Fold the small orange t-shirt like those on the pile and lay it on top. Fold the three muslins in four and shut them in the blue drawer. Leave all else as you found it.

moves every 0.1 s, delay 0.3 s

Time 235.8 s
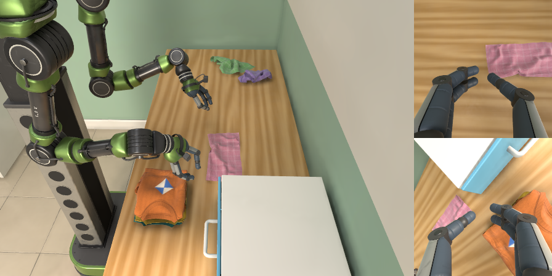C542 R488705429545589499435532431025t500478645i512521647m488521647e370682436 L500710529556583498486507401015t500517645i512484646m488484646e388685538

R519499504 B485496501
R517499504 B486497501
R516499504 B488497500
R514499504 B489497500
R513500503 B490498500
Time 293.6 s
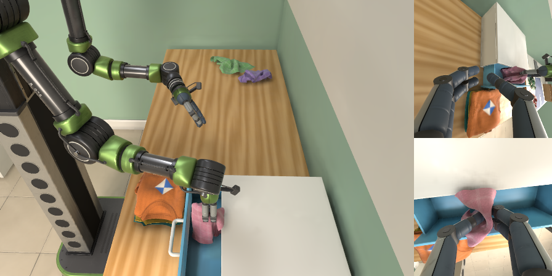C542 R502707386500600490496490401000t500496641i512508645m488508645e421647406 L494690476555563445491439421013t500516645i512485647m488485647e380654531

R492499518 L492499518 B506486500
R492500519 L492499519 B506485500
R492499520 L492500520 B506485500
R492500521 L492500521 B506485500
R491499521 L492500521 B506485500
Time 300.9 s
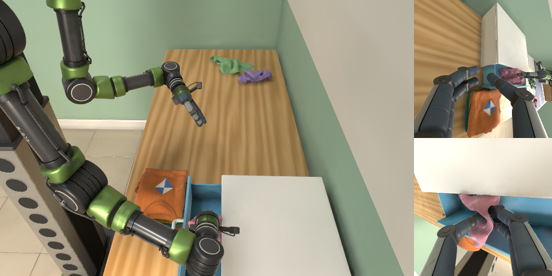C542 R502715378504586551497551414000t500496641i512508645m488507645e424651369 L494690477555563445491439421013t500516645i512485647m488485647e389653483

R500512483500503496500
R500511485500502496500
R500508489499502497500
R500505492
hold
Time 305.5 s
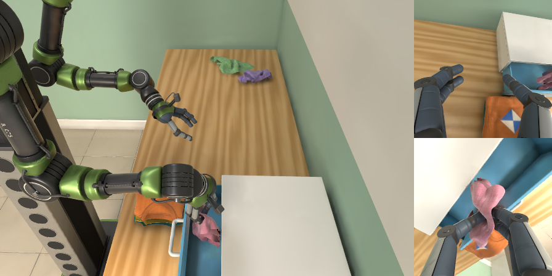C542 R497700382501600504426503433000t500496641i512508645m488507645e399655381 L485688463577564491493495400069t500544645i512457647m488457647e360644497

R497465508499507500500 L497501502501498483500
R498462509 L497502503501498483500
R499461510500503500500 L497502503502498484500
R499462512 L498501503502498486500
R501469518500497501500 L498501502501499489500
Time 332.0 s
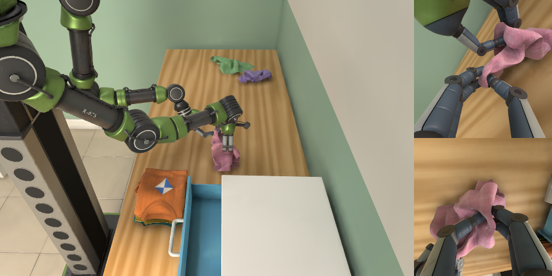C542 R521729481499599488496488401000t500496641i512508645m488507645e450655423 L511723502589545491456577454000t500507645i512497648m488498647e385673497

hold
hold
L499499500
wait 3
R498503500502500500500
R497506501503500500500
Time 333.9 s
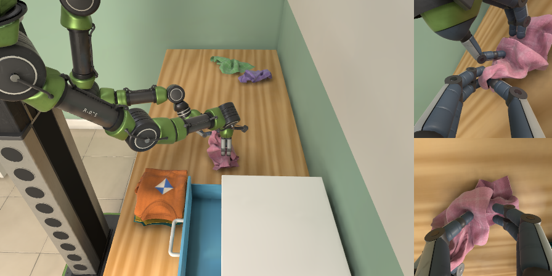C542 R520735485500600495496495400037t500472645i512526646m488526646e450654424 L510725505589545492456578456000t500507645i512497648m488498647e385673497

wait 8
R499498499
R499495499
R499490499501500500500
R499481498502500500500
R498473496503500500500
R496468491503500498500
R494468486503500497500
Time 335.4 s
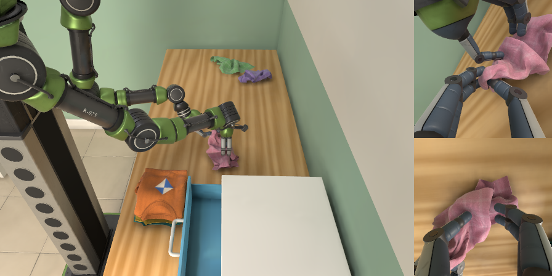C542 R520734485500600495496495400040t500471645i512528647m488528646e450654424 L510725505589545492456578456000t500507645i512497648m488498647e385673497

R491474477502500496500
R488481471501500495500
R486489467500500495500
R486493467500500495500
R489496473500500496500
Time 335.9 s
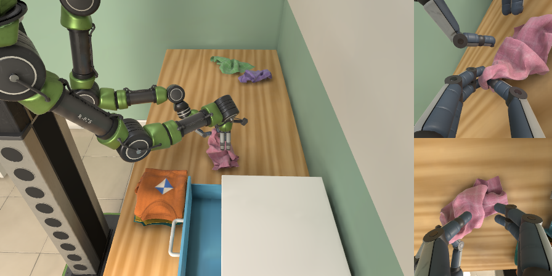C542 R519722481503600499496499400040t500471645i512528647m488528646e443660418 L510725505589545492456578456000t500507645i512497648m488498647e385673497

R492498480500500497500
hold
hold
R499499498
hold
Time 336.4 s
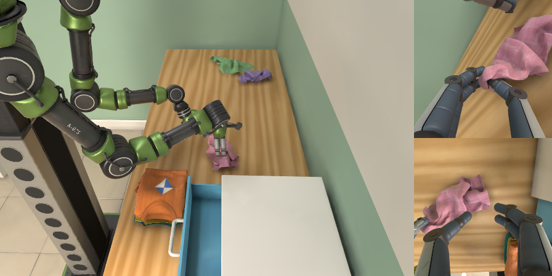C542 R514719470509600500496500400040t500471645i512528647m488528646e433667409 L510725504589545492456578456000t500507645i512497648m488498647e385673497

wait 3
L498500501501500500500
L498500504502500500500
L497500510504500500500
L496499515506501499500
L494500519507501499500
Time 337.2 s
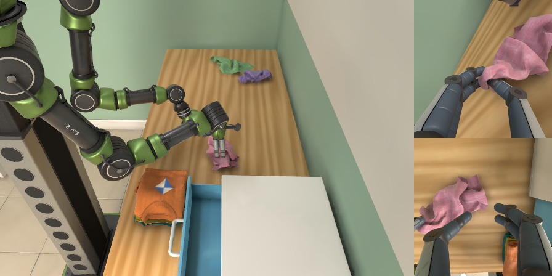C542 R514719468510600500496500400040t500471645i512528647m488528646e432668409 L510725505589546492456578456000t500507645i512497648m488498647e385673497

L494500520508501499500
L494500522508501499500
L495501522508502500500
L495501523507502500500
L495502523507502500500
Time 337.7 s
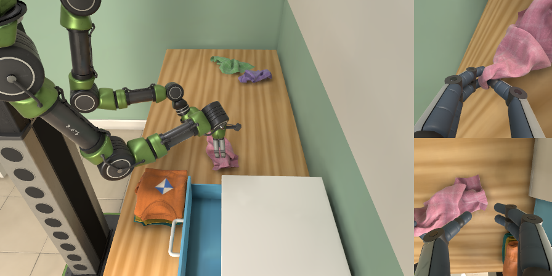C542 R514719468510600500496500400040t500471645i512528647m488528646e432668409 L509726511589545495456582462000t500507645i512497648m488498647e385672495

L496502522506502500500
L496502520506502500500
L497501516505502500500
L497501511
hold
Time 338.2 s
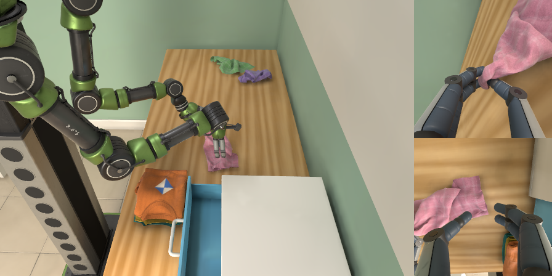C542 R514719468510600500496500400040t500471645i512528647m488528646e432668409 L507726521589545496455585473000t500507645i512497648m488498647e387673494

hold
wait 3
R499500500
R498502501
R496505503500500501500
R492510506500500502500
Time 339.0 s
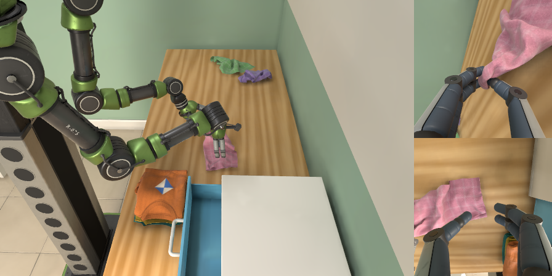C542 R514719468510600500496500400040t500471645i512528647m488528646e432668409 L506727525589546497455586477000t500507645i512497648m488498647e388673493

R489515509499500503500
R486521511499500504500
R486524512499500504500
R487527511500500505500
R488528511500500505500
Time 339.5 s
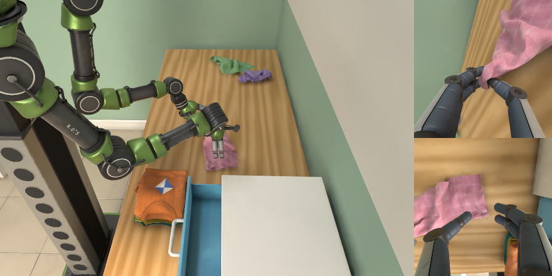C542 R512722470508600499496500400040t500471645i512528647m488528646e432668409 L507727525589546497455586477000t500507645i512497648m488498647e388673493

R489529510500500504500
R490530508
R492529505500500501500
R495527503
R497521502
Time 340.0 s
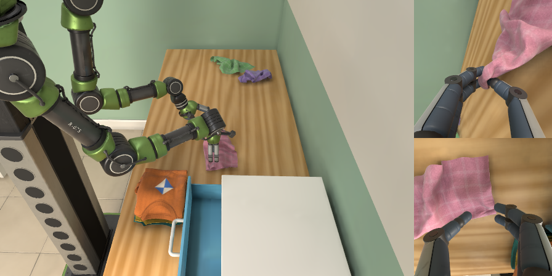C542 R507733475501600498496498400040t500471645i512528647m488528646e433667412 L506727525589546497455586477000t500507645i512497648m488498647e388673493

R498515501t500502500i500498500m500497500
R499508500500500500500t500504499i500496499m500498500
R499503500t500503500i500496500m500497500
R498502500t500505499i500495499m500497499
R498502501t500513496i500490497m500490497
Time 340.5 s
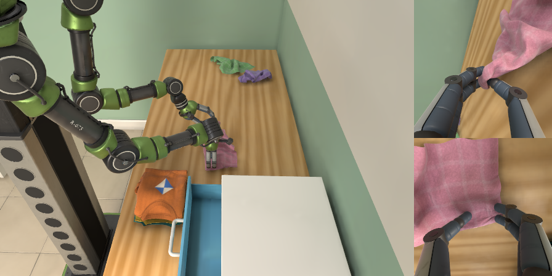C542 R505744477500600498496498400039t500471645i512528647m488528646e435666414 L506727525589546497455586477000t500507645i512497648m488498647e388673493

R499502501t500521492i500483495m500483495
R499501501499500500500t500520492i500483495m500483495
R499500502t500514495i500487497m500487497
R499499502t500509498i500491498m500491498
R499499502i500492498m500493499
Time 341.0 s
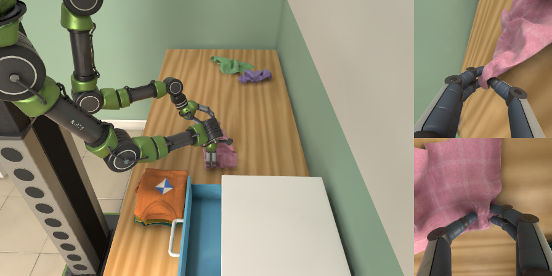C542 R505745478500600498496498400016t500485642i512517644m488518644e435665414 L506727525589546497455586477000t500507645i512497648m488498647e388673493

Rt500507498i500491498m500493499
R499499502499500500500t500509497i500489497m500491498
R500500502t500510496i500489496m500491497
R499500502498500500500t500511495i500488495m500490496
R499500502t500511495
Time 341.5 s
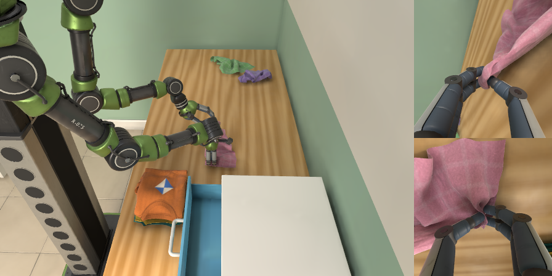C542 R505745479500600497496497400000t500494640i512509643m488508643e436665415 L506727525589546497455586477000t500507645i512497648m488498647e388673493

R499500502i500487495
hold
Rt500512495m500489496
R499500500
Rt500512494m500489495
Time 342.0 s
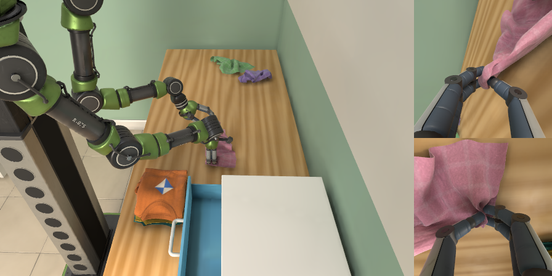C542 R505745480500600495496495400000t500495640i512509644m488508644e437664417 L506727525589546497455586477000t500507645i512497648m488498647e388673493

Rt500513494i500486494m500488495
Ri500485494
hold
Rm500487494
Rt500513493
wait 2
R500498499 L500498500
R501495498 L501496499
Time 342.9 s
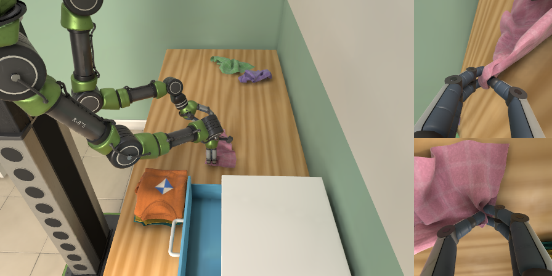C542 R505745480500600495496495400000t500495641i512509645m488508645e437664417 L506727525589546497455586477000t500507645i512497648m488498647e388673493

R503488497 L503493499
R504481496501500500500i500485493m500487494 L505491499500500501500
R507475495502500500500 L506488498500500502500
R508471495503500500500 L508486498
R510469495503500500500 L509484498501501502500
R511469495503500500500 L510484498501501503500
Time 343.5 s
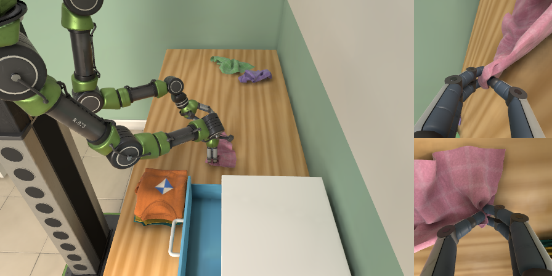C542 R506742479500600495496495400000t500495641i512509645m488507645e437664416 L508725525589546497455586477000t500507645i512497648m488498647e389673494

R512469495 L511484498
R513469495 L512483498500500502500
R514469495501500500500 L513483498500500502500
R514469495 L514483498501500502500
R515470496 L515483498501501502500
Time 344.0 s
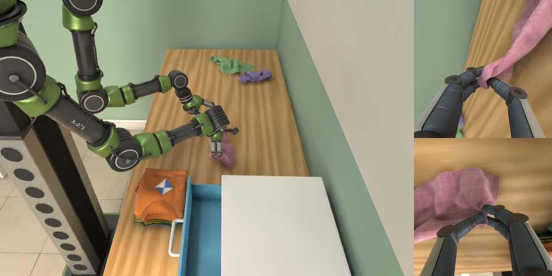C542 R510730478500600499496499400000t500495641i512509645m488507645e437665414 L512720525587549497451585478000t500507645i512497648m488498647e392674496

R516470496 L515482497501501502500
R517471496 L516482498501501502500
R517472497 L516482498
R516473497 L516483498501500501500
R515477497 L514485497501501501500
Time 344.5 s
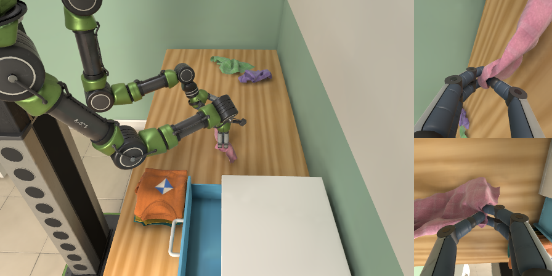C542 R517717476500600500496500400000t500495641i512509645m488507645e441662415 L518713524586552496449583478000t500507645i512497648m488498647e398675499

R511482498 L510488498
R507488498 L506492498501500501500
R503493499 L503495499
L501497499
hold
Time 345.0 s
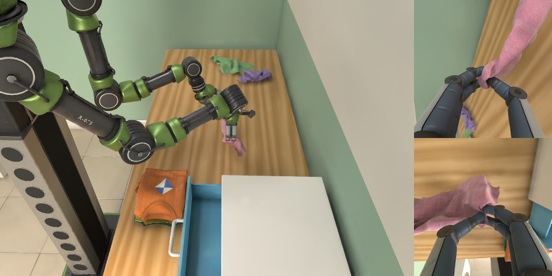C542 R524707475500600500496500400000t500495641i512509645m488507645e447659416 L524707523584553497447582480000t500507645i512497648m488498647e405675501

R499499499
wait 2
R499501499 L499501499
R499504499 L499504499
R498510499 L497509499500500499500
R496516499 L496514499
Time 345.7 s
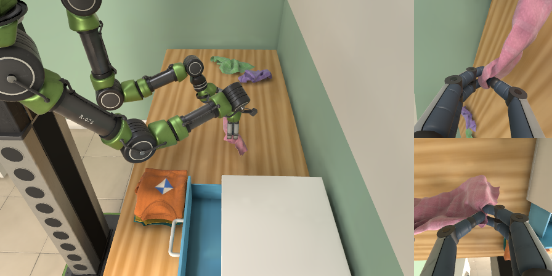C542 R525706475500600500496500400000t500495641i512509645m488507645e448658417 L525706523584554497447582480000t500507645i512497648m488498647e406675502

R494521499 L494519499500500498500
R492523500 L492522499500501498500
R490524500 L490523500500500497500
R488524500 L488522500500500497500
R486523499 L485521500500500497500
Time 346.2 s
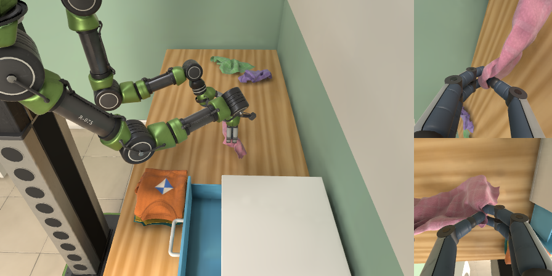C542 R524711475500600500496500400000t500495641i512509645m488507645e447659416 L524711523585553497448583480000t500507645i512497648m488498647e405675501

R483522499 L483519500500500496500
R481520499 L481519500
R480520500 L480518500500500496500
R480520500 L479517499500500496500
R480520500 L479517500500500496500
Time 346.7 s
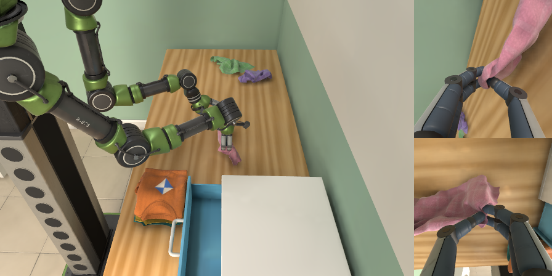C542 R519721475500600500496500400000t500495641i512509645m488507645e443661415 L519720523587549497451585480000t500507645i512497648m488498647e399675499

R480519500 L479517500500500496500
R479519500 L479516500500500496500
R479519501 L479516500501500495500
R478519501 L479515500501500495500
R478518501 L478514500500499496500
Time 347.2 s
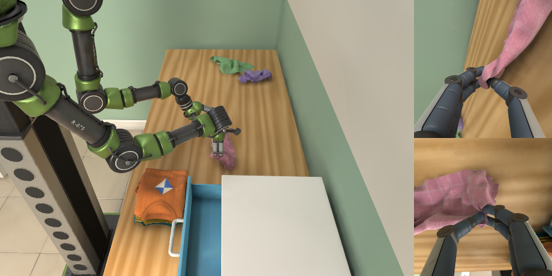C542 R511730476500600500496500400000t500495641i512509645m488507645e437665413 L511728524590544496456587480000t500507645i512497648m488498647e391674495

R479517500 L478513500500499496500
R480516500 L479512500500500497500
R482514500 L481510499500500497500
R485511500 L486507500
R490507500 L490505500500500498500
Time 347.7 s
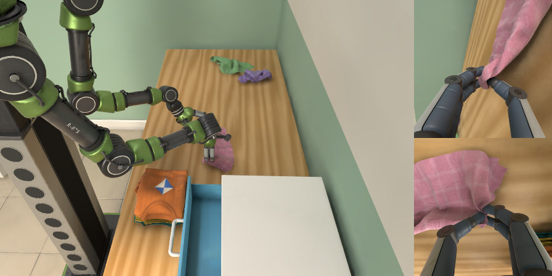C542 R502738476500600500496500400000t500495641i512509645m488507645e431668411 L502734524592539497461590480000t500507645i512497648m488498647e385672491

R494503500
hold
hold
L499499499
hold
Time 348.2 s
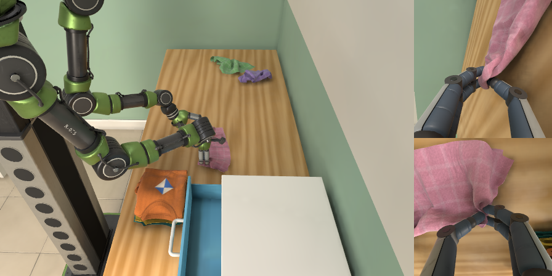C542 R497742476500600500496500400000t500495641i512509645m488507645e428669410 L498737524593536496464591480000t500507645i512497648m488498647e383671488

hold
R499503500499500500500
R499506500497500500500
R499508500496500500500
R498508500496500500500
R498505498t500505497i500493496m500495497
R499502497t500489502i500508500m500509501
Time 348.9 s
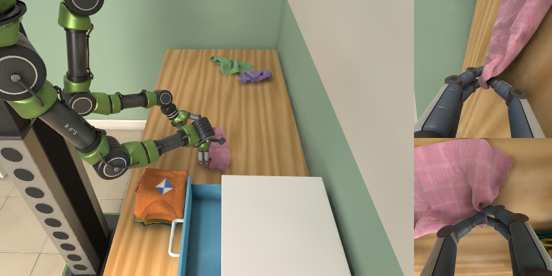C542 R497743476500600498496498400000t500495641i512509645m488507645e428669410 L498737524593536496464591480000t500507645i512497648m488498647e382671488

R499501495t500477504i500518501m500519502
R499500495t500475504i500520501m500522502
R499500495501500500500t500479503i500518502
R499501495t500485502i500511501
R499501495501500500500t500489501i500503500m500502500
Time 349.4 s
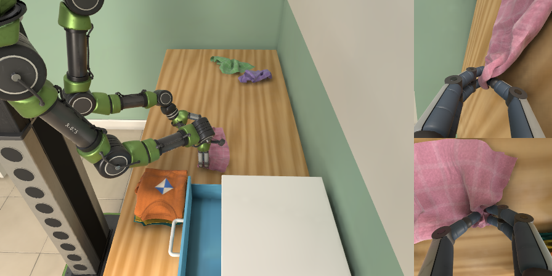C542 R497745476500600495496495400018t500483644i512518645m488518646e428668411 L498737524593536496464591480000t500507645i512497648m488498647e382671488

R499502495501500500500t500492501i500499500
R498502495t500501500i500497500m500498500
R498502495t500511499i500493499m500494499 Lt500477487i500520489
R498501495500500500500t500504500i500499500m500499500 L499498500t500485492i500511493m500510494
R499501494t500503500i500496500m500497500 L500496500t500502498i500494498m500492499
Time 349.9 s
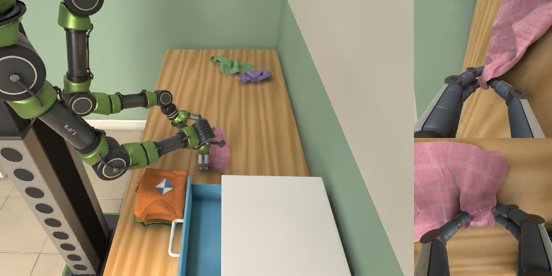C542 R497744474500600497496497400046t500466645i512530646m488529646e428669410 L498737524593536496464591480000t500507645i512497648m488498647e383671488

R499501494t500507499i500492499m500492499 L501495500t500514500i500484499m500486499
R499501494500500500500t500508498 L501495500t500517501i500481499m500487499
R499501495t500499501i500504501m500504501 L501495501t500515501i500484500m500484500
R499500495t500494502i500507501 L501495501t500506500i500492500m500490500
Rt500492502 L501495501m500494501
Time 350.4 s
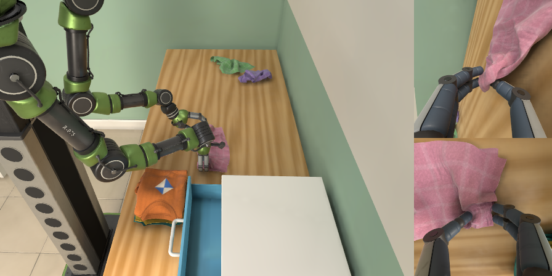C542 R497744472500600498496498400031t500474644i512522646m488522646e427670409 L498736524593536496464591480007t500514645i512489646m488490646e382671488

Rt500493502 L501495500
R499501499500500500500t500494501m500501500 L501495500
Rt500495501 L501495501
R499499500 L500496504499500501500
R498495500500500500500 L498497508498499502500
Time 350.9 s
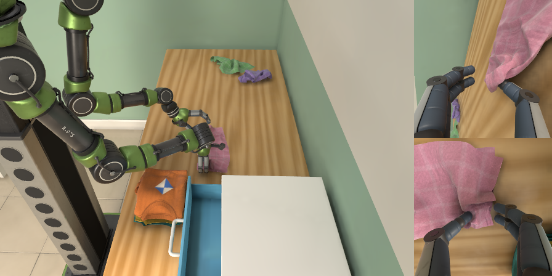C542 R497744471500600498496498400039t500472645i512527647m488528647e426670408 L499734525593536496464591480028t500523645i512478646m488478647e383671488

R498488500501500500500 L496497517497498504500
R499480499t500504500i500496500m500495500 L494496524495497506500t500497501i500503501m500504500
R500474499501500498500t500513500i500495500 L495494525492496508500t500496501i500504501
R501472499501500496500t500513499i500495500m500494500 L498493521488494510500t500499500i500501500m500501500
R502473498501500495500t500507499i500495500m500494500 L500491515486492511500t500495498i500504499m500505499
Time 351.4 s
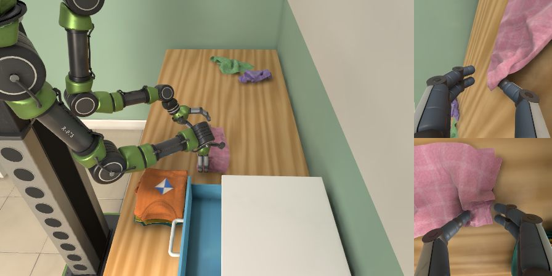C542 R497742471500600499496499400043t500468646i512528647m488528647e425670407 L499733528592539497461589477028t500523645i512478646m488478647e384672488

R503476497500500494500t500504499i500495500m500495500 L502489511485491511500t500499500i500502500m500501500
R505479496500500493500t500503499i500498499m500498499 L502488507485490511500t500499500
R506481496500500493500t500507498i500496499m500496499 L503487506485490510500
R507483496500500493500t500501500i500499500m500498500 L503487504485490510500
R507484495499500493500t500502499i500497499m500496499 L504486503485490510500
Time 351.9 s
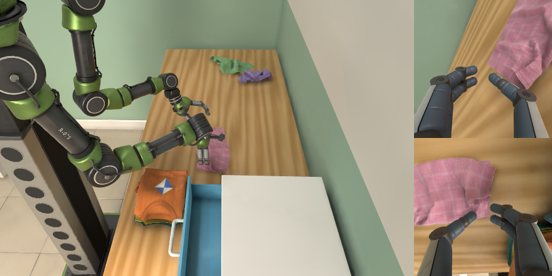C542 R498732470506600500496500400022t500480645i512520647m488519647e422671405 L498730536586551498453577458019t500519645i512482647m488483646e392673491

R507485496500500494500t500497501i500499500m500501500 L505487502486489510500
R506486496500500495500 L507488501487488510500
R506487496500500495500i500500501m500502501 L507488499487487510500
R506487496500500495500 L508488497487486510500
R506487496500500496500 L508488496488486510500
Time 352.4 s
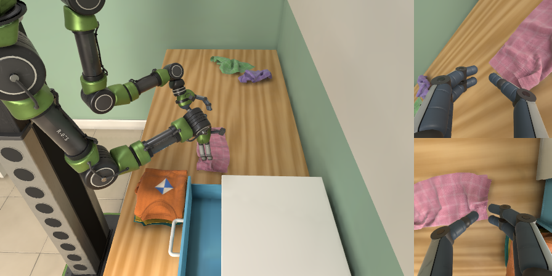C542 R501725469515599500496500400017t500483645i512518646m488517646e420672404 L500725538578563498451559436020t500519645i512482647m488482647e398674495

R506488496500500496500 L510488495488486510500
R506488497500500496500 L510489493488487510500
R506489497499500495500 L512489492488487510500
R506490497499500495500 L512489490488487510500
R506491497500500496500 L513488490488486510500
